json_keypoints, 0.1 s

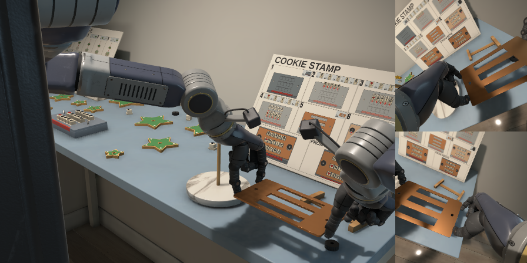R 484 76 76, 1 34 -94, 100 -2 0, 32, tips 14 14 124, 15 79 125, 6 43 74, -10 40 66, -22 39 60. L 487 281 77, 0 -9 -100, -100 1 0, 33, tips 14 -14 124, 15 -79 125, 6 -44 74, -10 -40 66, -22 -39 60. Base. Camera -131 -201 473, 66 67 -34, 72 -70 0
{"right": {"points": [482.0, 36.0, 189.4, 457.6, 77.0, 76.3, 509.5, 75.8, 76.5], "thumb": [13.9, 14.3, 124.1], "index": [15.1, 79.3, 125.0], "middle": [6.4, 43.2, 73.7], "ring": [-9.7, 40.1, 65.8], "little": [-21.6, 39.0, 59.7]}, "left": {"points": [486.9, 292.2, 196.9, 460.3, 281.1, 77.5, 512.8, 280.6, 77.4], "thumb": [14.3, -14.0, 124.0], "index": [15.2, -79.2, 125.4], "middle": [6.1, -43.9, 74.0], "ring": [-9.7, -40.1, 65.7], "little": [-21.5, -38.9, 59.7]}, "base": [0.0, 0.0, 0.000]}

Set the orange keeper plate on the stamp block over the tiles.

{"right": {"points": [459.5, 42.7, 189.6, 433.3, 83.7, 77.0, 485.1, 83.8, 76.8], "thumb": [21.8, 14.3, 124.2], "index": [16.1, 79.1, 125.0], "middle": [6.2, 43.3, 73.5], "ring": [-9.7, 40.2, 65.9], "little": [-21.4, 39.0, 59.7]}, "left": {"points": [458.5, 291.4, 197.2, 431.9, 278.7, 78.0, 484.0, 278.8, 77.8], "thumb": [20.2, -14.1, 124.1], "index": [16.7, -78.5, 125.6], "middle": [6.0, -44.0, 74.0], "ring": [-9.8, -40.1, 65.3], "little": [-21.3, -38.8, 59.8]}, "base": [-0.2, 0.1, 0.000]}
